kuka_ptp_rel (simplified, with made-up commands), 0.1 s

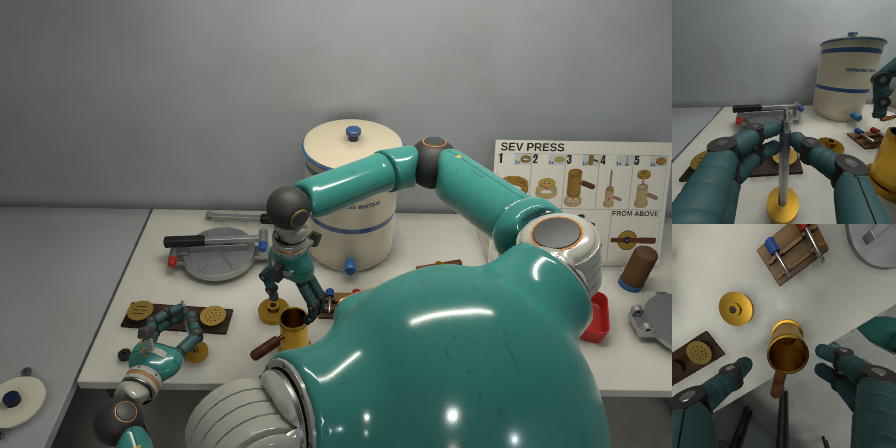R joints 92 30 -70 108 83 -92 -111, 363 27 143, 2 0 -100, -89 -46 -2, 68, tips 0 -43 145, 12 42 147, -12 42 147. L joints 0 21 10 119 -94 46 -148, 449 214 130, 75 -66 -11, -66 -75 -1, 7, tips 0 14 145, 12 -11 146, -12 -11 146. Torso joints 469. Base. Camera -262 311 906, 66 -40 -64, -51 -86 1

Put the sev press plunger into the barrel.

R: PTP_REL {A1 -0.11, A2 1.68, A3 0.96, A4 -0.43, A5 -0.65, A6 1.04, A7 -2.26}
R: GRIP(68.5)
L: PTP_REL {A1 0.71, A2 1.21, A3 0.23, A4 1.00, A5 -0.11, A6 0.83, A7 2.16}
L: GRIP(0.0)
